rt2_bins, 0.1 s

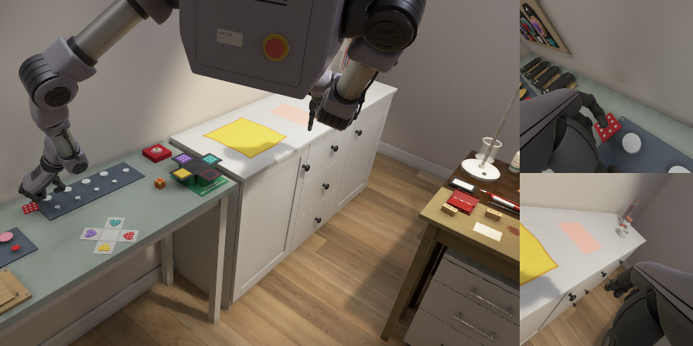R 622 -14 195, 0 0 -100, 100 0 0, 96, tips 15 -12 123, 26 105 124, 5 106 125, -16 106 122, -40 102 103. L -32 644 44, 25 3 -97, 70 -69 16, 31, tips 16 -15 109, 24 -78 111, 5 -43 74, -11 -40 66, -27 -38 59. Base. Camera -777 -267 872, 80 25 -55, 36 -93 10

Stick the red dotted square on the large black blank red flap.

0 128 128 128 128 128 128 0 128 128 128 128 128 128 128 128 128 128 128 128 128 128 128 121 135 124 129 127 145 172 128 128 128 128 128 128 128 128 128 128 128 128 128 128 128 128 128 128
